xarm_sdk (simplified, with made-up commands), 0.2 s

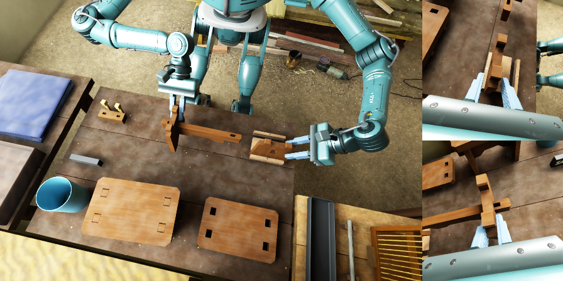R 476 -87 808, 64 3 -77, 0 -100 -4, 16. L 506 283 787, 1 -64 -77, -100 -2 0, 35. Base. Camera 792 72 1397, -40 -6 -92, -20 98 3
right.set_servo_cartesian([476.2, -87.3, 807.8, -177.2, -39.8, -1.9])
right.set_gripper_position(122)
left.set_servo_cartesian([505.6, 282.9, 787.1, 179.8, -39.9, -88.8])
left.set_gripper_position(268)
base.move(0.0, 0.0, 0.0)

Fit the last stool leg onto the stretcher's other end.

right.set_servo_cartesian([475.9, -87.2, 809.1, -176.9, -40.1, -2.1])
right.set_gripper_position(0)
left.set_servo_cartesian([505.3, 274.0, 775.1, 179.9, -39.9, -88.8])
